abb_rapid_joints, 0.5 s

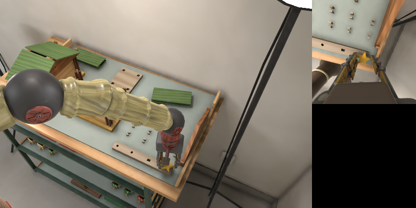R joints 23 50 27 59 0 44 -57, 701 -278 78, 1 0 -100, 56 -83 0, 46. Torso joints 378. Base. Camera 312 -569 1025, 47 43 -77, 68 -73 0
MoveAbsJ [22.7,49.7,26.8,58.9,0.2,43.8,-56.7], vmax, fine, tool0;
g_MoveTo 45.7;
Set_torso [377.8];
Set_base [0.0,0.0,0.0];

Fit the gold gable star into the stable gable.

MoveAbsJ [19.4,37.3,33.0,70.3,0.0,31.4,-53.3], vmax, fine, tool0;
g_MoveTo 36.4;
Set_base [0.0,0.1,0.0];
